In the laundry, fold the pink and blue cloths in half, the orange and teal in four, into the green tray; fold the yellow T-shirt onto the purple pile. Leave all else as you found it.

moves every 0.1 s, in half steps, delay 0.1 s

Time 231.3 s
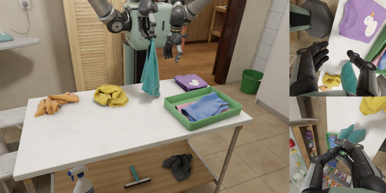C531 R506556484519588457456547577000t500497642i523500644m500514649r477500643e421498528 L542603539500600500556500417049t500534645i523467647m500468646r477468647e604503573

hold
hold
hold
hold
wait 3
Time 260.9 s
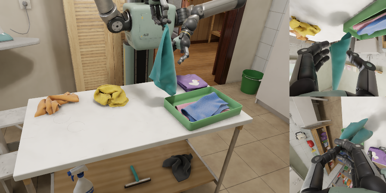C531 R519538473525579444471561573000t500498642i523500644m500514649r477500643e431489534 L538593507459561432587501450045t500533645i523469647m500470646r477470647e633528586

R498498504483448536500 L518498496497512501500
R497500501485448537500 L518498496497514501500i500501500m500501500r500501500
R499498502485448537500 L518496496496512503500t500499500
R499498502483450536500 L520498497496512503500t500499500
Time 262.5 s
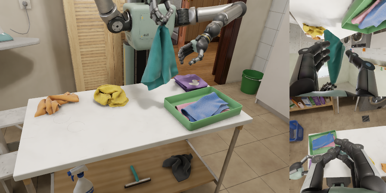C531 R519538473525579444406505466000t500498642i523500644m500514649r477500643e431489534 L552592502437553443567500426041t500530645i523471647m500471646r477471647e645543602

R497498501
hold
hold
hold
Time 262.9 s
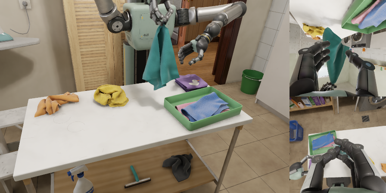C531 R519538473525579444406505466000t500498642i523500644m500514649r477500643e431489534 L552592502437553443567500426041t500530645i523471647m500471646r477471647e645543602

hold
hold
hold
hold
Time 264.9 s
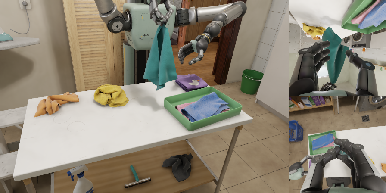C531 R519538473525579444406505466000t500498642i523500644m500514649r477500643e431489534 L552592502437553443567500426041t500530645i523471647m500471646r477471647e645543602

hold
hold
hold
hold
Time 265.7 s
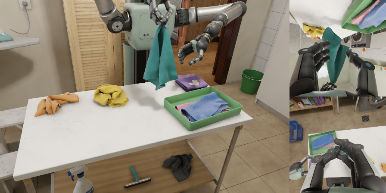C531 R519538473525579444406505466000t500498642i523500644m500514649r477500643e431489534 L552592502437553443567500426041t500530645i523471647m500471646r477471647e645543602

hold
hold
hold
hold
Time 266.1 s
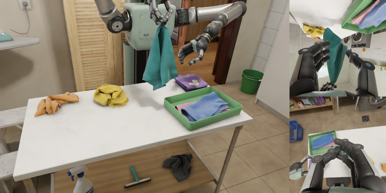C531 R519538473525579444406505466000t500498642i523500644m500514649r477500643e431489534 L552592502437553443567500426041t500530645i523471647m500471646r477471647e645543602

hold
hold
hold
hold
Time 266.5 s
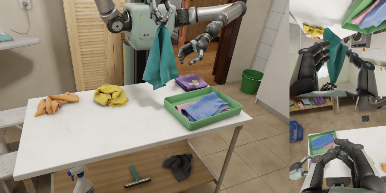C531 R519538473525579444406505466000t500498642i523500644m500514649r477500643e431489534 L552592502437553443567500426041t500530645i523471647m500471646r477471647e645543602

hold
hold
hold
hold
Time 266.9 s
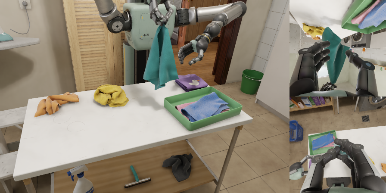C531 R519538473525579444406505466000t500498642i523500644m500514649r477500643e431489534 L552592502437553443567500426041t500530645i523471647m500471646r477471647e645543602

hold
hold
hold
hold
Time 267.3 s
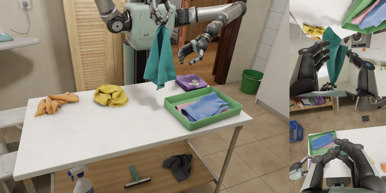C531 R519538473525579444406505466000t500498642i523500644m500514649r477500643e431489534 L552592502437553443567500426041t500530645i523471647m500471646r477471647e645543602

hold
L502496488499506502500t500499500i500501500m500501500r500501500
L505492469498514504500t500498500i500502500r500502500
L504490450496520507500t500497499e488500459
L502490437494526508500t500493498i500503499m500503499r500503499
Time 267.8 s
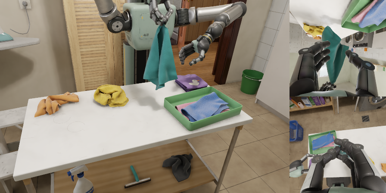C531 R519538473525579444406505466000t500498642i523500644m500514649r477500643e431489534 L553591499433552446563501422040t500530645i523472647m500472646r477472647e644543600

L499494434494528508500t500499500i500501500m500500501r500501500
L495494438493528510500t500497500i500502500m500502500r500502500
L487498439494524508500t500502501i500500501r500500501
L481502438496520507500m500501500
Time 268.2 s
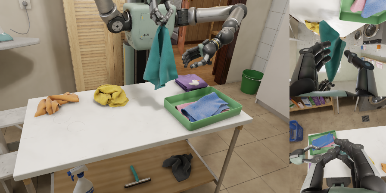C531 R519539473524579444406505466000t500498642i523500644m500514649r477500643e431489534 L553590485420545459546501411036t500526644i523474646m500473647r477474646e640545587

L475506441496518507500
L469508447496518507500t500501500
L466508461497514505500
L465508477498508504500
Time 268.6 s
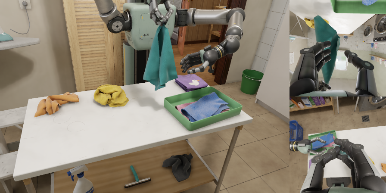C531 R519538473525579444406505466000t500498642i523500644m500514649r477500643e431489534 L548591472413540471531500405036t500527645i523474647m500474647r477474647e631549571

L465508488499504502500
L466508491
L466508491
L468508492
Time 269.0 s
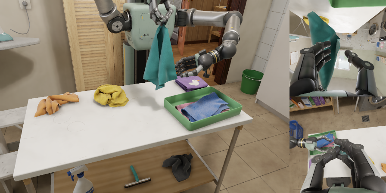C531 R519538473525579444406505466000t500498642i523500644m500514649r477500643e431489534 L540593467411538475527500404036t500528645i523474647m500474647r477474647e625552564

L472508497
L482504499
L490502502
hold
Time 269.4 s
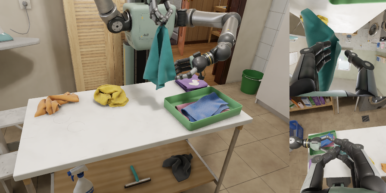C531 R519538473525579444406505466000t500498642i523500644m500514649r477500643e431489534 L534595466411538475527500404036t500528645i523474647m500474647r477474647e623553561

hold
hold
hold
hold
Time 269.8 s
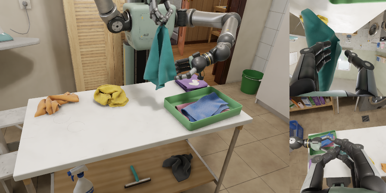C531 R519538473525579444406505466000t500498642i523500644m500514649r477500643e431489534 L534595466411538475527500404036t500528645i523474647m500474647r477474647e622553561

hold
hold
hold
hold
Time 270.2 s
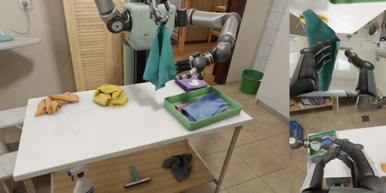C531 R519538473525579444406505466000t500498642i523500644m500514649r477500643e431489534 L534595466411538475527500404035t500528645i523474647m500475647r477474647e622553561

hold
Lt500499500i500501500m500502500r500501500
hold
Lt500498500i500503500r500503500
L499498502t500499500i500502500r500502500
Lt500495499i500503499m500502499r500504499
Lt500499500i500502500m500501500r500502500
Lt500499500i500502500r500502500
Lt500495499i500503499m500503500r500503499
Lt500498500i500503500m500502500r500503500
L498498504t500499500i500501500m500501500r500502500
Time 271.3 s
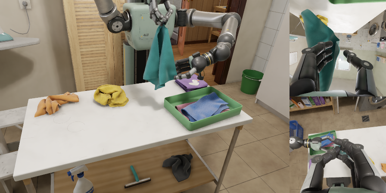C531 R519538473525579444406505466000t500498642i523500644m500514649r477500643e431489534 L534595466411538475527500404030t500524645i523478647m500477646r477479647e622553561

Lt500495498i500503499m500503499r500504499
Lt500499500i500501500m500502500r500501500
Lt500497500i500502500r500502500
Lt500502502i500500501m500500501r500500501
Lt500498501i500502500m500503500r500501500
Lt500497499m500502499r500502499
Lt500499500m500501500r500501500
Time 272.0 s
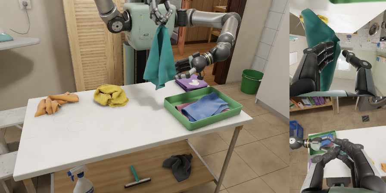C531 R519538473525579444406505466000t500498642i523500644m500514649r477500643e431489534 L534595466411538475527500404022t500521645i523482647m500481646r477482647e622553561

Lt500499500r500501500
Lt500495499i500502500m500502500r500502500
Lt500498500i500503500m500502500r500502500
Lt500500501i500500501m500501500r500501500
Lt500496499i500502499m500502499r500502499
Lt500500501i500501500m500501500r500501500
Lt500499500m500500501r500500501
Lt500496499i500503500m500502500r500502500
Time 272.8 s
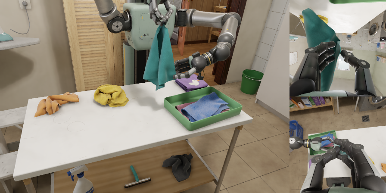C531 R519538473525579444406505466000t500498642i523500644m500514649r477500643e431489534 L534595466411538475527500404015t500516645i523485646m500483646r477485646e622553561

L498498504t500499500i500501500m500501500r500501500
Lt500498500i500503500m500504500r500503500
Lt500499500i500501500m500501500r500501500
Lt500493498i500503499m500503499r500504499
Lt500499500i500501500m500502500r500501500
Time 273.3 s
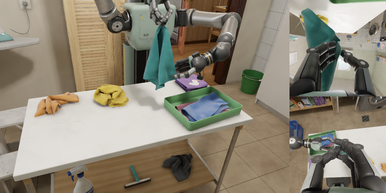C531 R519538473525579444406505466000t500498642i523500644m500514649r477500643e431489534 L533595466411538475527500404011t500514644i523488646m500486646r477487647e622553561

Lt500499500i500501500m500501500r500501500
Lt500496498i500503499m500503499r500503499
Lt500491496i500506498m500506498r500506498
Lt500490496i500506498r500506498
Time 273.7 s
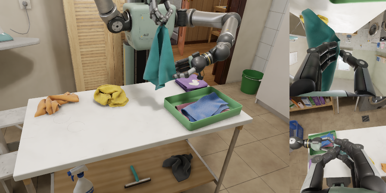C531 R519538473525579444406505466000t500498642i523500644m500514649r477500643e431489534 L533595466411538475527500404004t500510643i523490646m500488646r477490646e622553561

hold
Lm500504499r500503499
Lt500494498i500502500m500505499
hold
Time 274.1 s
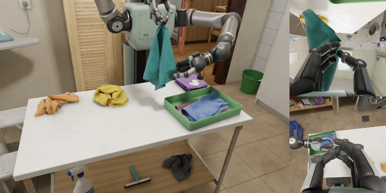C531 R519538473525579444406505466000t500498642i523500644m500514649r477500643e431489534 L533595466411538475527500404000t500506642i523495644m500489646r477495644e622553561

Lm500506498
Li500502500m500507498r500502500
Lt500494498
hold
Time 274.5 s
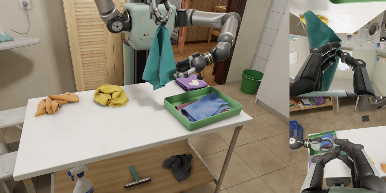C531 R519538473525579444406505466000t500498642i523500644m500514649r477500643e431489534 L533595466411538475527500404000t500505642i523496644m500489646r477496644e622553561

Lt500493497
Li500501500m500509498r500502500
hold
Li500501500m500509497
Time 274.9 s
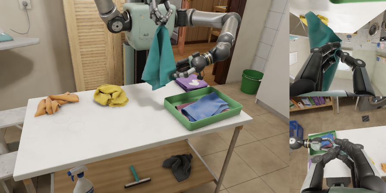C531 R519538473525579444406505466000t500498642i523500644m500514649r477500643e431489534 L533595466411538475527500404000t500505642i523498644m500489647r477497645e622553561

Li500501499r500502499
Lt500492496r500502499
Lt500492497i500501500
hold
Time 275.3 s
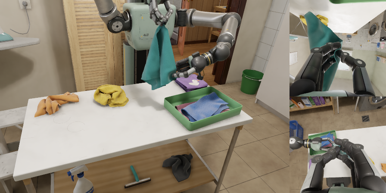C531 R519538473525579444406505466000t500498642i523500644m500514649r477500643e431489534 L533595466411538475527500404000t500505642i523499644m500489647r477498644e622553561

hold
Li500501500m500510497
Lr500502499
Lm500511496
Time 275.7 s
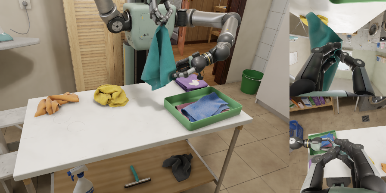C531 R519538473525579444406505466000t500498642i523500644m500514649r477500643e431489534 L533595466411538475527500404000t500504643i523499644m500488648r477498644e622553561

Lt500492496
Li500501500
hold
hold
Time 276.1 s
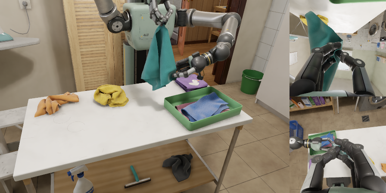C531 R519538473525579444406505466000t500498642i523500644m500514649r477500643e431489534 L533595466411538475527500404000t500504643i523500644m500488648r477498644e622553561

Lr500503500
hold
hold
Lm500511496
Lr500502499
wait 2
R493496505501496503500 L503492511500498496500
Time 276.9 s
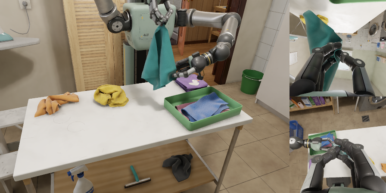C531 R519538473525579444406505466000t500498642i523500644m500514649r477500643e431489534 L533595466411538475527500404000t500504643i523500644m500488648r477499645e622553561

R485494508503492504500 L507486522501496489500
R475492512503490506500 L509476530503496481500e507448517
R470492513504488509500 L511470538506496476500e506432523
R468494512504488509500 L512468541506496476500e501430523
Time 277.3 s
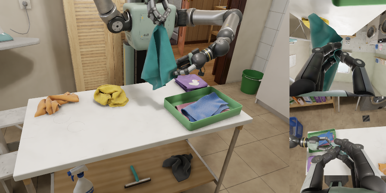C531 R516538474525581446408503462000t500498642i523500644m500514649r477500643e428490535 L535593470415545474529499404000t500504643i523500644m500488648r477499645e624547564

R471498512506486510500 L511472538504496475500
R472500510506486510500 L512470536505496473500
R472502510506488510500 L510470537507494474500
R474506511506486510500 L510468537505494473500
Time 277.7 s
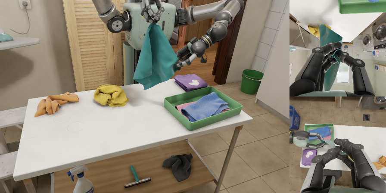C531 R510538476524584451412499453000t500498642i523500644m500514649r477500643e424490536 L538588477424559473532497405000t500504643i523500644m500488648r477499645e624532570

R475508512504486509500 L508470536505496473500
R476510510504486509500 L508470536505496473500
R478510507506488510500 L507474533506496476500
R478516507506488510500 L508474532506494476500
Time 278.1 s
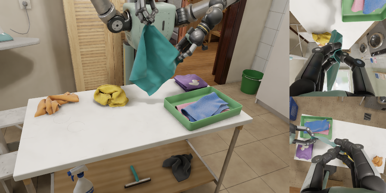C531 R504539478523587457417494444000t500498642i523500644m500514649r477500643e420492536 L541582484439574472535494407000t500504643i523500644m500488648r477500644e621519575

R481518506506486510500 L509476530505494473500
R483520507506486510500 L506476531505496473500
R483522507504486509500 L503478529505496473500
R484526505504486509500 L504480527507494474500
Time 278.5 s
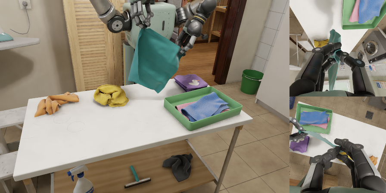C531 R500544479520591464425491435000t500498642i523500644m500514649r477500643e419493536 L543576492458587473538490408000t500504643i523500644m500488648r477500644e614508578

R486530504506488510500 L505482525507494474500
R489532503506486510500 L504482522505496473500
R492532502506486510500 L502482522504496475500e441458509
R494534503506488510500 L499482522504494475500
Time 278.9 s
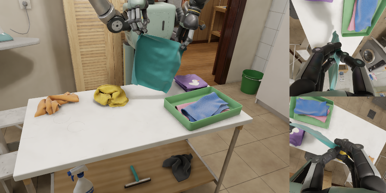C531 R497550480517593469432489428000t500498642i523500644m500514649r477500643e418494534 L545573496475594476539487409000t500504643i523500644m500488648r477500644e604498580

R495536504504486509500e509502491 L499484522505494473500
R497538505504486509500 L499486520506496476500
R497538505504488509500 L499486518506496476500
R498530504504490509500 L500490513504496480500t500492496
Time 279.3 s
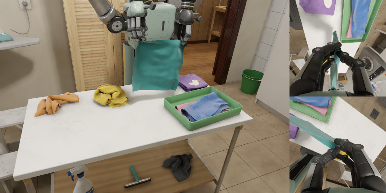C531 R495559480513596475442487420000t500498642i523500644m500514649r477500643e420495532 L545569501496598479540482410000t500504643i523500644m500488648r477500644e590490582

R501522503503492506500 L499492511501496485500
R501512503 L502496510502498492500
hold
hold
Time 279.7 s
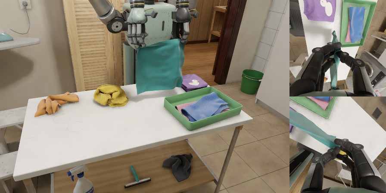C531 R495565480510597478447486416000t500498642i523500644m500514649r477500643e421496529 L545568503508598482540480410000t500504643i523500644m500488648r477499645e581487582

Lm500512496
hold
L499498502
hold
